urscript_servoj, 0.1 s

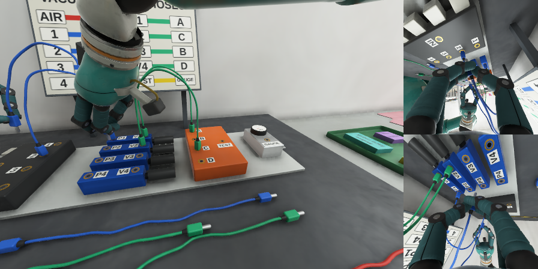R joints 90 22 -76 96 -123 59 115, 452 181 131, 36 49 -79, -92 32 -21, 0, tips 0 -7 144, 12 -4 142, -12 14 147. L joints 88 82 -106 64 -23 74 -36, 487 419 133, 5 -63 -78, 96 -19 21, 0, tips 0 9 145, 12 1 143, -12 -12 146. Torso joints 483. Base. Head 0 29. Camera 199 0 246, 88 0 -48, 0 -100 0
servoj([1.5718, 0.3806, -1.3258, 1.6746, -2.1427, 1.0245, 2.0126]) # right
rq_move(255) # right
set_thumb([0.000, -0.007, 0.144]) # right
set_index([0.012, -0.004, 0.142]) # right
set_middle([-0.012, 0.014, 0.147]) # right
servoj([1.5361, 1.4236, -1.8487, 1.1143, -0.4019, 1.2833, -0.6349]) # left
rq_move(255) # left
set_thumb([0.000, 0.009, 0.145]) # left
set_index([0.012, 0.001, 0.143]) # left
set_middle([-0.012, -0.012, 0.146]) # left
set_torso([0.483])
set_base([0.000, 0.000, 0.0000])
set_head([0.0014, 0.5000])

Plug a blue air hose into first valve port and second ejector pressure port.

servoj([1.5604, 0.2741, -1.3464, 1.5326, -2.2897, 0.9784, 2.1133]) # right
set_thumb([0.000, 0.020, 0.126]) # right
set_index([0.012, -0.018, 0.133]) # right
set_middle([-0.012, -0.017, 0.130]) # right
servoj([1.4684, 1.3218, -1.8101, 0.9785, -0.3182, 1.3204, -0.6752]) # left
set_thumb([0.000, -0.002, 0.140]) # left
set_index([0.012, 0.003, 0.142]) # left
set_middle([-0.012, 0.004, 0.138]) # left
set_base([0.000, 0.000, 0.0001])
